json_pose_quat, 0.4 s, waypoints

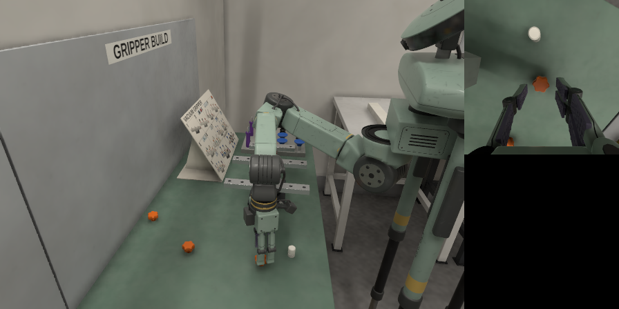R 496 233 56, 0 0 -100, -54 84 0, 52. Base. Camera 355 824 644, 31 -84 -45, -94 -35 -1
{"arm": {"position": [0.496, 0.233, 0.056], "rotation": [0.000, 0.281, -0.960, 0.002], "gripper": 0.052}, "base": [0.000, 0.000, 0.000]}

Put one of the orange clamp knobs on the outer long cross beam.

{"arm": {"position": [0.495, 0.231, 0.026], "rotation": [0.000, 0.281, -0.960, 0.001]}}
